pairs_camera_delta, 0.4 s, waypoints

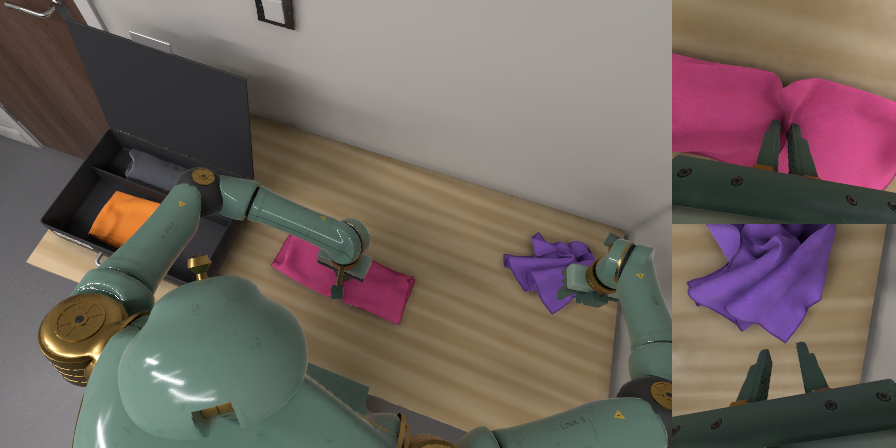R 515 158 983, -2 42 91, 98 19 -7, 31. L 17 120 1069, -1 42 91, -91 -38 16, 11. Base. Camera 1838, 2 -41 -91

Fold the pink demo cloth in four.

R: position x=+0 y=+0 z=+0 | L: position x=-1 y=+1 z=+4 rotation rx=-0.1 ry=-0.1 rz=+0.0 grip=-4 | base forward=+0 left=+0 turn_left=+0.0
